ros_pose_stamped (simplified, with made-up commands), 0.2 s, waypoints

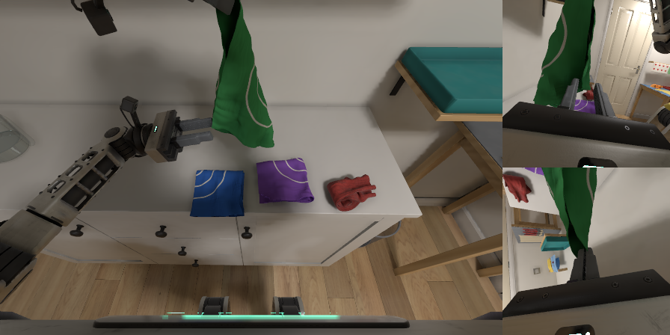R 472 41 1186, 53 -63 -57, 76 65 -1, 2. L 438 94 973, 1 -98 20, -100 -2 -4, 29. Base. Head 0 54. Camera 113 0 1286, 58 0 -81, 0 -100 0
right_pose: {position: {x: 0.4719, y: 0.0412, z: 1.1858}, orientation: {x: 0.369, y: 0.806, z: -0.198, w: 0.418}}
right_gripper: {position: 0.0019}
left_pose: {position: {x: 0.4384, y: 0.0944, z: 0.9729}, orientation: {x: 0.440, y: -0.455, z: 0.563, w: 0.532}}
left_gripper: {position: 0.0290}
base: {forward: 0.0000, left: 0.0000, turn_left: 0.000}
head: {pan: 0.000, tilt: 0.948}

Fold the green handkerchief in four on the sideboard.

right_pose: {position: {x: 0.4719, y: 0.0414, z: 1.1860}, orientation: {x: 0.369, y: 0.806, z: -0.199, w: 0.418}}
right_gripper: {position: 0.0000}
left_pose: {position: {x: 0.4384, y: 0.0824, z: 0.9749}, orientation: {x: 0.440, y: -0.456, z: 0.562, w: 0.531}}
